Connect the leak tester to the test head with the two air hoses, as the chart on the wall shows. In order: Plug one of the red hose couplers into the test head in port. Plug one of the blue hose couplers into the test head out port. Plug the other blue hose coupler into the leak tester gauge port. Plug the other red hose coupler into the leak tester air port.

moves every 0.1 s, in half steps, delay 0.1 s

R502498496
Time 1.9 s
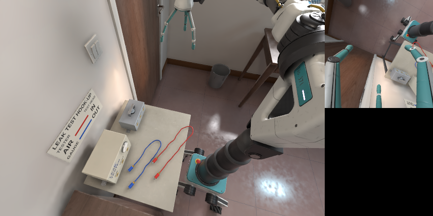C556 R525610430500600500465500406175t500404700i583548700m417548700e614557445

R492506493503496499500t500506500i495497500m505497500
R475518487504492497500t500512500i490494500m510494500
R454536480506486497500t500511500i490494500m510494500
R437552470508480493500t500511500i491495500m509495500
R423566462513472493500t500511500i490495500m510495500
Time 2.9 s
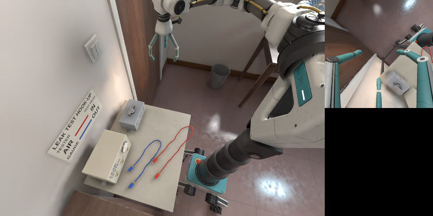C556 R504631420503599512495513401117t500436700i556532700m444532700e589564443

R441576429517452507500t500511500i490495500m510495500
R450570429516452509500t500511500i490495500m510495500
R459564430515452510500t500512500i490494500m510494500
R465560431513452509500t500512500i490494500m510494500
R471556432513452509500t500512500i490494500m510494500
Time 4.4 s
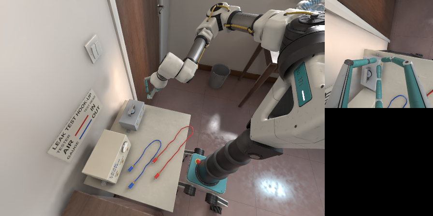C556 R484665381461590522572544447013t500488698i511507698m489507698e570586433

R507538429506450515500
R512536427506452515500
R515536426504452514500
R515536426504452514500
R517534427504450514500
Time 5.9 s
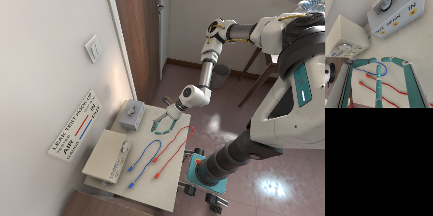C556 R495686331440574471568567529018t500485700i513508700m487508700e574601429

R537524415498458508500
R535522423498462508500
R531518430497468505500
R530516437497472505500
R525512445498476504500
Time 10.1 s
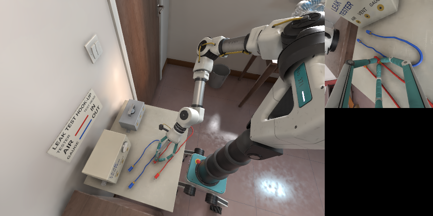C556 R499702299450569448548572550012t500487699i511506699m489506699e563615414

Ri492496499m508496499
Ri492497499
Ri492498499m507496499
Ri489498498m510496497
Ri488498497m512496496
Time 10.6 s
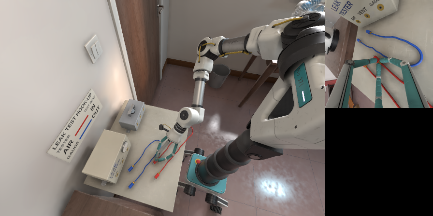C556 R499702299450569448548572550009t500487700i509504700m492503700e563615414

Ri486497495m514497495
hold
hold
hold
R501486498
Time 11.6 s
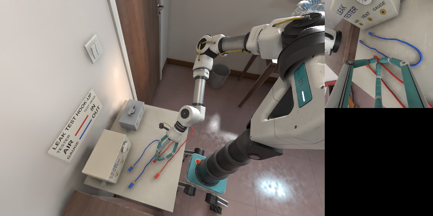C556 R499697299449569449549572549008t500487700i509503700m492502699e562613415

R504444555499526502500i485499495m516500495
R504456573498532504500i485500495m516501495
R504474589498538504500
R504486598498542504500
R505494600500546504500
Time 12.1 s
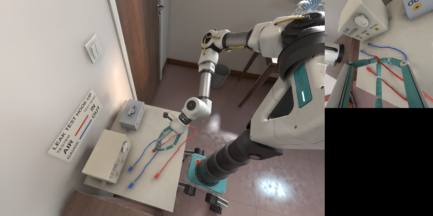C556 R498687311440568458556573539008t500487700i509505700m493504699e570610422

R503498599499546506500
R505498596499548506500
R504500593499548506500e559504514
R504498593500548504500e550504509
R501498594500548504500e544502508
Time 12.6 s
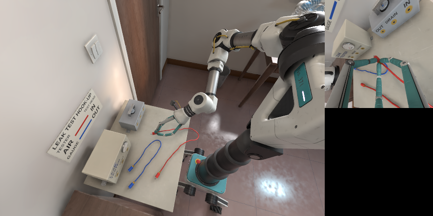C556 R498686333428566479563575518008t500487699i509505700m493504699e585612426

R501498598500548504500e541502509
R500500600502548505500
R494504604502546505500
R486512602502542505500
R474520586502536505500
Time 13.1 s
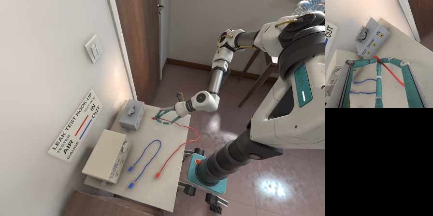C556 R497687357423563506563578495008t500487699i509505700m493504699e593613428

R465528565501528503500
R462530541501520503500
R464528524502514501500
R475520512
hold
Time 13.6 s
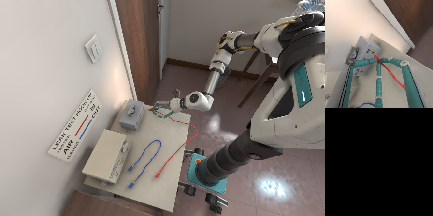C556 R491692369423561518560579486008t500487699i509505700m493504699e592615426

R496502500500502500500
hold
R499498497
hold
hold
R491502495
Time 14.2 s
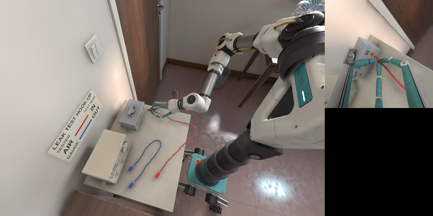C556 R489693370424562520560579484008t500487699i509505700m493504699e590616425

R481506494
R478506495
R479502497
R482498499
R483496502
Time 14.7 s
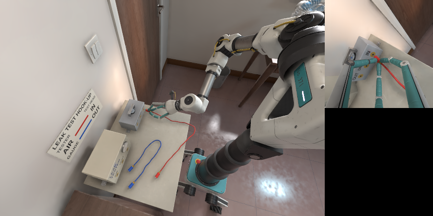C556 R485694369424561520560579484008t500487699i509505700m493504699e588617423

R481490506
R475484512
R467478514e484480509
R459474516
R463478514
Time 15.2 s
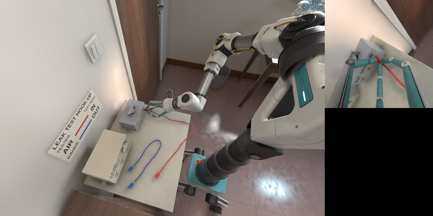C556 R482693371424562520560578484013t500487699i509510700m494510700e586616424

Ri485490494m515490494
Ri485490495m515490495
R480490507
hold
Ri491493497m510493497
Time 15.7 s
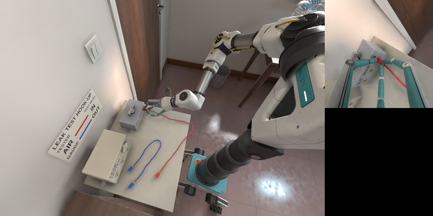C556 R480691371425563519561578484018t500487699i509514700m493515700e584614424

R486496504
R497504501
R509510496
R517510493
R517506493i491495497m510495497
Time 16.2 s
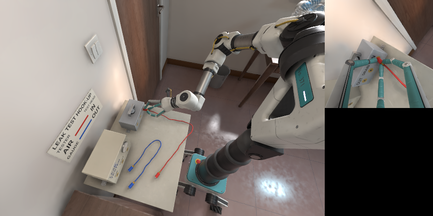C556 R480692371424562520560578484016t500487699i510512700m493512700e585615424

Ri491498497m509498497
Rm509500498
hold
Ri491499498m509499498
Ri491498497
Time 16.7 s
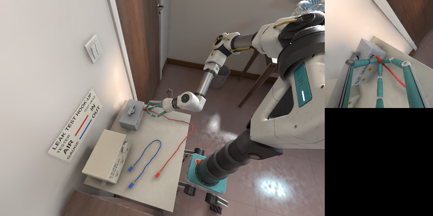C556 R481693371424561520559579485012t500487699i510509700m493509701e586615424

R507498495t500499500i503497499m494498499
R510488494t500497500i505498499m492499498
R515476494i505499499m492500498
R522462494500498500500t500499500i502501500m497501500
R530454491500494500500m500501501
R547450485500488500500i499501500
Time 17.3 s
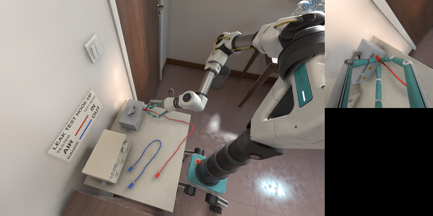C556 R484690370424562520560579485019t500484700i514507699m485508699e587615425

R558450477502480501500m501500500
R551458453501472503500
R536468426501466503500
R509484405501460503500e491492504
R487496395501454503500e471496498
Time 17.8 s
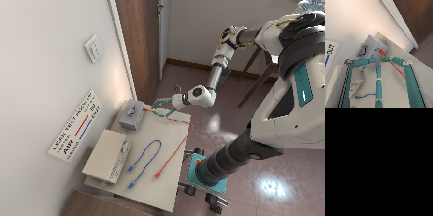C556 R493681361421561507561579495019t500485699i514508699m486508699e593610429

R473506394500450504500e462496495
R467510398498450504500
R465510401498450504500
R464510403499450502500
R464510403499450502500
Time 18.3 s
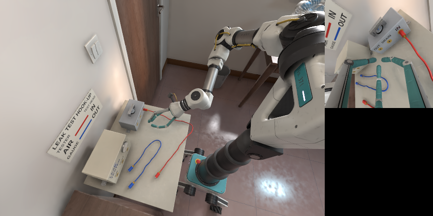C556 R488682341421559483557581513019t500485699i514508699m486508699e586610428

R462510402499448502500
R460510398498448504500
R459512396498450504500
R459514391497452501500
R459516391497454501500
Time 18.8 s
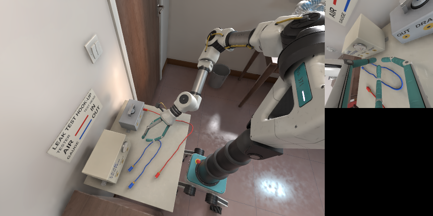C556 R481685320431557456548582531019t500485699i514508699m486508699e573610423

R461522399497462501500
R466528416499468502500
R480536441500478500500
R490538465500486500500
R496530482500492500500
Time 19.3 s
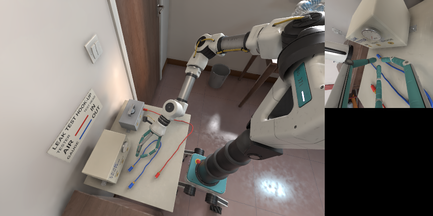C556 R475690300444556439538583541019t500485699i514508699m486508699e559612413

R499518493
hold
hold
hold
hold
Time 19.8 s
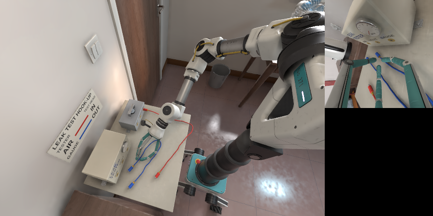C556 R474694298446556437537583542019t500485699i514508699m486508699e559615411

hold
R490506485t500501500
R479514472t500506498i493496498m507496498
R470520463t500502500i499499500m502499500
R466522461t500503499i496498499m504498499
R471524466t500510496i488493495m512493495
R478524470t500499501i501500501m499501501
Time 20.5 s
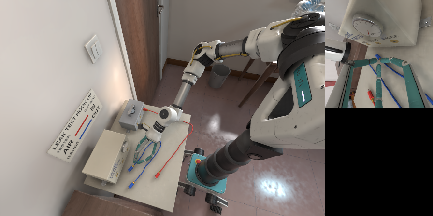C556 R470697294446556437536583542011t500488699i510506698m490506699e556618406

R485522478
R488518484
hold
R497506494
hold
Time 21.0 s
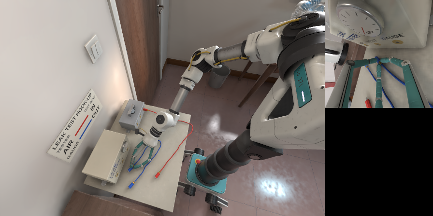C556 R466701290446556437537583542012t500488700i511506699m489507700e554622400

hold
hold
R502500496
hold
hold
Ri500501500
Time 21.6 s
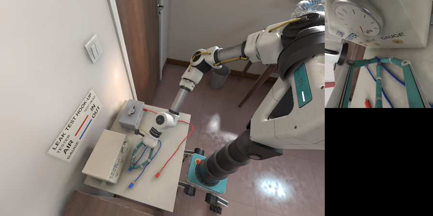C556 R466702289446556437537583542012t500488700i511506699m489506699e554622399

hold
hold
Ri491496499m508495499
hold
Ri491496498m509496498
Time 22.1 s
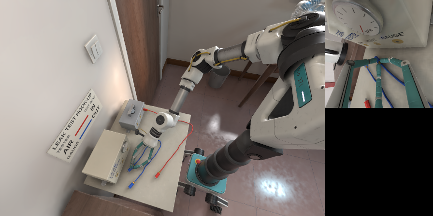C556 R466702289446556437537583542008t500487700i509504700m491504700e555622399

Ri488496496m513496496
Ri486497495m514498495
Ri485498495m515499495
Ri485500495m516501495
Ri484501495
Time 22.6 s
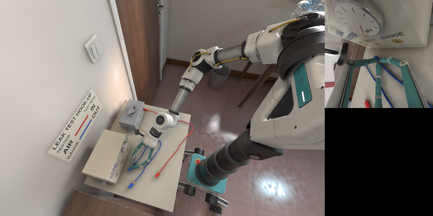C556 R466702289446556437537583542007t500487700i508503700m492503700e555622399

Ri484501495m516501495
hold
hold
R501488498
R501474498
R500458500500504500500
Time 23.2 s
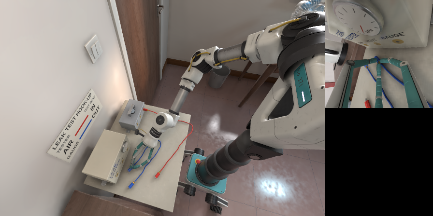C556 R466702289446556437537583542008t500487700i508505700m492505700e554622399

R504448502500510500500
R508442511500518500500
R515442522500524500500
R521448537500530500500
R525458550502534501500
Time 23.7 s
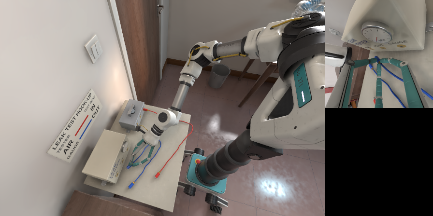C556 R467692291441556441540583539008t500487700i508506700m492505700e552615404

R530472557500540500500
R532484563500544500500
R531490565500546500500
R531494565502546501500
R529496564502546501500
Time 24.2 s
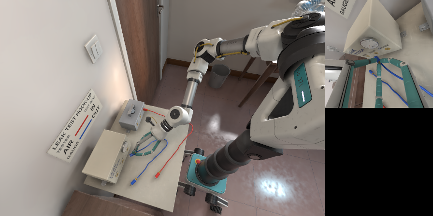C556 R471687304428556459549583527008t500487700i508506700m492505700e560616410

R530498562502548501500
R527498563500548500500
R529498564500548500500
R528500565502548501500
R530498566502548501500
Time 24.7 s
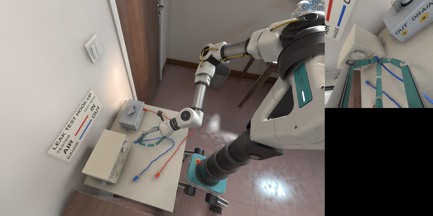C556 R476686319419556485555583510008t500487700i508506700m492505700e569623410

R529502568502546501500
R526504569502544501500
R523510567502540501500
R517518561500534500500
R507528545500526500500
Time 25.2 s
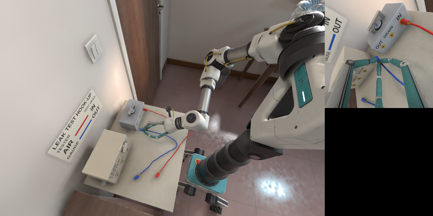C556 R481687335418556511556583493008t500487700i508506700m492505700e576628408

R498532529500518500500
R495526513
R495514504
R498506499502502501500
hold
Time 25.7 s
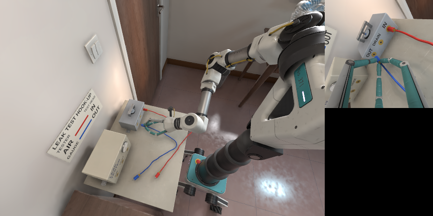C556 R481693343420556521554583486009t500487700i508506700m492505700e578631406

hold
R501498498
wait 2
R494500499
R485502499
R479502500
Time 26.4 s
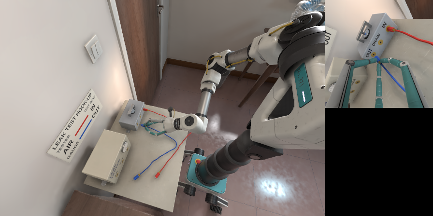C556 R481693343420556521554583486009t500487700i508506700m492505700e577631405

R478498502
R476494507
R473490512
R466484516
R460478519500500500500
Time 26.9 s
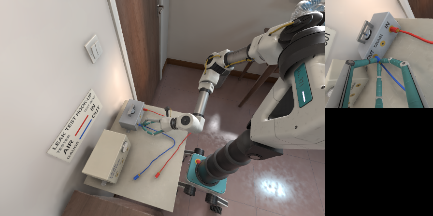C556 R477693344420556521554583486010t500487700i508507700m492506700e575631405

R462480516
Ri484492494m516491494
Ri484492495m516491495
hold
hold
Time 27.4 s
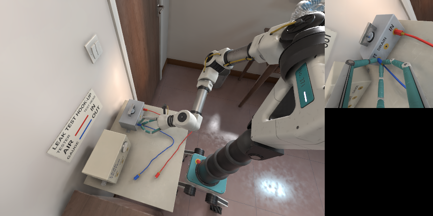C556 R474691345421557520556582486018t500487700i507514700m492515701e574629406

R494500503i490493497m510493497
R503506499
R512510495
R517508493e507502499
R515504492i490497497m510497497
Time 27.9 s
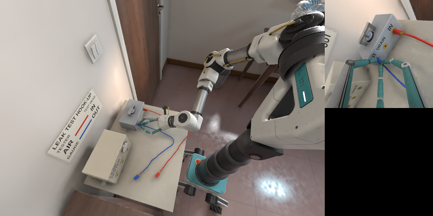C556 R474692345420557521555582486015t500487700i508511701m491512701e574630406

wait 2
Ri490499497m510499497
R507500495
hold
R510494494t500498500i507498499m495498499
R513484493i508498498m494497498
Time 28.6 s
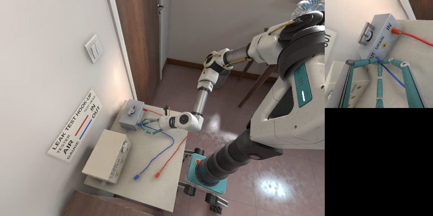C556 R475693345420556521554583486012t500487700i507509701m491509701e575630406

R520470493500498500500i508498498m494498498
R524460493500496500500t500499500i502500500m498500500
R534454491500492500500i499501501m501501501
R551450487500486500500
R558454472500478500500
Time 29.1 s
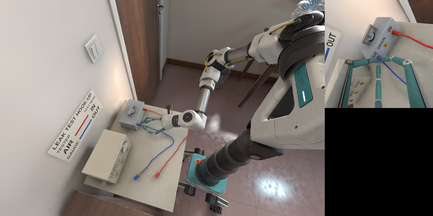C556 R479687344419556519554583487019t500485700i515507699m486507699e576628408

R557462454500470500500i499500500
R542474432500464500500
R524488413500458500500
R508500406500456500500e478484506
R498508403500452500500e469482503
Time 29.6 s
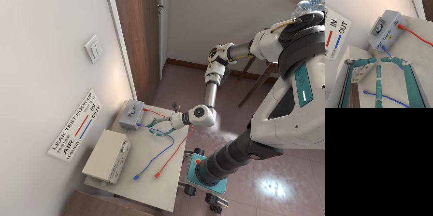C556 R488681333417556503556583498018t500485700i513508700m487507700e580625413

R491512404500452500500e462482502
R488514405500452500500e459482500
R486514404500452500500
R487514402498452499500
R485514398498452499500
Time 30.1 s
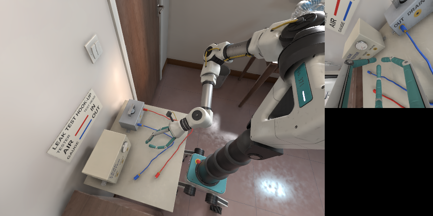C556 R487683312421556476554583516018t500485700i513508700m487507700e572623412

R485516398498454499500
R485522403500458500500
R488530414500464500500
R491538433500472500500
R494540456500482500500
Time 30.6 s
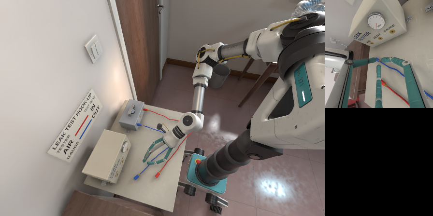C556 R485688290432556452546583532018t500485700i513508700m487507700e560622405

R496534477500490500500
R500522491500494500500
R500510496
R502504496
hold
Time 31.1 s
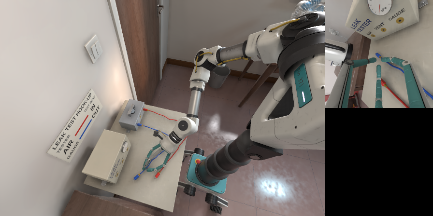C556 R484694286436556447543583535018t500485700i513508700m487507700e560623403

hold
hold
hold
R487506491500496500500t500503499i497498499m503498499
R474514481500494500500t500510497i489494496m511494496
R461520475500490500500t500503499i496498499m504498499
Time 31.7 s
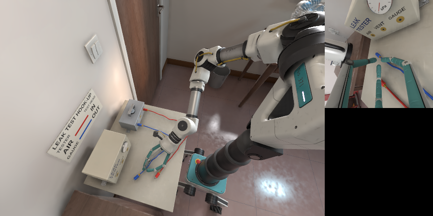C556 R484695285436556447543583536013t500487699i511506699m489506699e560623403

R461522472501488498500t500507498i491495497m509495497
R465522476t500496502i505503502m495503502
R473522478500492500500
R482522483502496501500
R487518486
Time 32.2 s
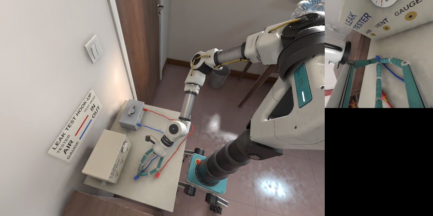C556 R477699280440556443541583538011t500488700i510506699m490506699e555624397

R493512492
R496506495500500500500
R500502496
hold
hold
